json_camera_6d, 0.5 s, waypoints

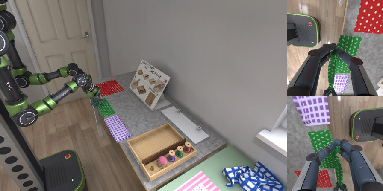R -338 72 1200, 3 82 57, -86 31 -40, 0, tips 0 -7 147, 12 5 148, -12 5 148. L -443 -27 1351, 3 82 57, 86 -31 40, 0, tips 0 6 147, 12 -5 148, -12 -5 148. Base. Camera 837, 0 -83 -56
{"right": {"position": [-0.338, 0.072, 1.200], "rotation": [0.504, 0.479, -0.719, -0.863, 0.307, -0.401], "gripper": 0.000, "thumb": [0.000, -0.007, 0.147], "index": [0.012, 0.005, 0.148], "middle": [-0.012, 0.005, 0.148]}, "left": {"position": [-0.443, -0.027, 1.351], "rotation": [-0.507, -0.483, 0.714, 0.862, -0.312, 0.401], "gripper": 0.000, "thumb": [0.000, 0.006, 0.147], "index": [0.012, -0.005, 0.148], "middle": [-0.012, -0.005, 0.148]}, "base": [0.000, 0.000, 0.000]}

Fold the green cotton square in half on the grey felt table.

{"right": {"position": [-0.288, 0.091, 1.247], "rotation": [0.504, 0.488, -0.712, -0.843, 0.099, -0.529], "gripper": 0.000, "thumb": [0.000, -0.002, 0.145], "index": [0.012, 0.002, 0.147], "middle": [-0.012, 0.001, 0.147]}, "left": {"position": [-0.392, -0.009, 1.398], "rotation": [-0.505, -0.488, 0.712, 0.841, -0.090, 0.534], "gripper": 0.000, "thumb": [0.000, 0.001, 0.145], "index": [0.012, 0.000, 0.146], "middle": [-0.012, -0.001, 0.146]}, "base": [0.000, 0.000, 0.000]}
